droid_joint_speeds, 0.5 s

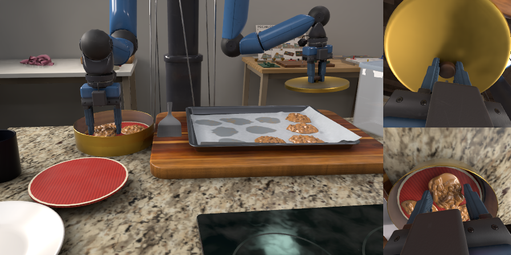R joints 4 12 90 0 -102 -6, 512 -249 58, 0 0 -100, 3 -100 0, 62. L joints 69 -11 127 0 -110 -65, 185 489 115, 3 10 -99, 7 -99 -9, 30. Torso joints 845. Base. Camera 1324 -80 369, -93 8 -36, 8 100 0

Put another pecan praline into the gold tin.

[0.00, 0.00, -0.11, 0.00, 0.11, 0.00, 0.18, 0.00, 0.00, 0.00, 0.00, 0.00, 0.00, 1.00, 0.000, 0.000, 0.000, 0.000]
